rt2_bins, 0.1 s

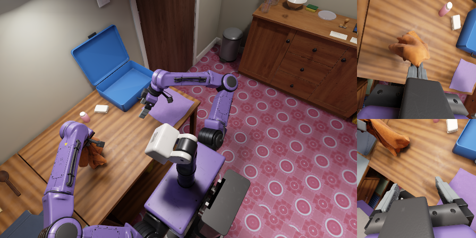R 439 -196 268, 35 46 -82, 59 -79 -18, 94. L 534 92 265, 35 -12 -93, 8 -99 15, 6. Base. Camera -74 196 1085, 33 -45 -83, -83 -56 -3

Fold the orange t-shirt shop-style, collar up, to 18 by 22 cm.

0 127 126 131 132 124 135 0 128 127 143 125 121 128 247 128 128 128
